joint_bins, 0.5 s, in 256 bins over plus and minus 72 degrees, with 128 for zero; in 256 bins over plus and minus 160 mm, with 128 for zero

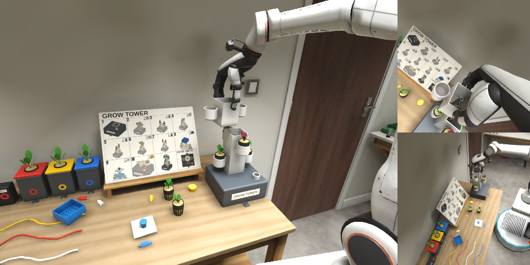R joints -10 0 94 -10 58 -23, 628 142 406, 1 2 -100, 96 27 1, 70, tips 21 21 177, 33 112 178, 9 112 178, -14 60 79, -31 59 72. Torso joints 506. Base. Camera -140 394 616, 90 -17 -39, -17 -98 3

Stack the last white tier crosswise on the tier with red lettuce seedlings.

136 127 136 130 119 132 103 128 128 128 128 128 128 128 128 128 128 128 128 128 128 128 128 128 128 128
